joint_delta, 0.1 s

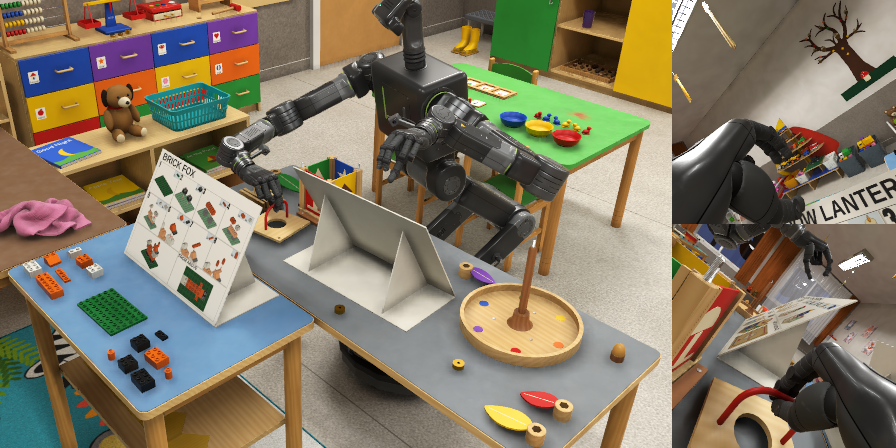R joints 76 11 -63 54 127 -69 -80, 553 92 815, -13 54 -83, -20 80 56, 0, tips 15 40 124, 23 50 126, 7 49 126, -10 41 60, -22 41 54. L joints 144 104 -108 140 24 -73 64, 442 475 1072, 67 37 -64, -56 -31 -77, 46, tips 15 -16 124, 24 -77 125, 6 -77 125, -10 -41 66, -22 -39 60. Torso joints 171. Base. Camera 1268 1744 1812, -41 -76 -51, -88 47 2

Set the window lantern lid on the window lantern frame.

R511545497604471578604500t500505498i499498499m500497499r500500500l500500500 L500500500501500500500499t500500500i500499500m500499500r500500500l500500500 B500500500
